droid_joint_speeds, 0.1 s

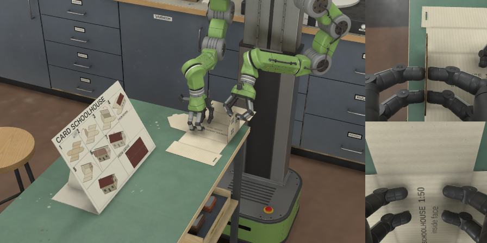R joints -7 -30 61 74 142 131 -34, 419 -118 846, 1 16 -99, -100 7 1, 43, tips 18 -30 132, 18 29 133, -18 28 131, -18 -28 131. L joints -44 -46 54 101 127 92 -79, 415 21 912, 64 -4 -77, -7 -100 0, 0, tips 18 7 125, 18 -8 124, -18 -7 128, -18 7 128. Torso joints 732. Base. Camera 2222 607 2148, -76 -34 -55, -41 91 0

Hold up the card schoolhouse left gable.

[0.00, -0.03, 0.21, -0.03, -0.18, 0.27, -0.15, 0.64, -0.001, 0.021, -0.003, 0.000, 0.000, 0.000, 0.000, 0.000, 0.000, 0.000, 0.000, 0.000, -0.01, 0.03, -0.05, -0.03, 0.01, -0.06, 0.06, 1.00, 0.000, 0.000, 0.000, 0.000, 0.000, 0.000, 0.000, 0.000, 0.000, 0.000, 0.000, 0.000, 0.001, 0.000, 0.000, 0.00]
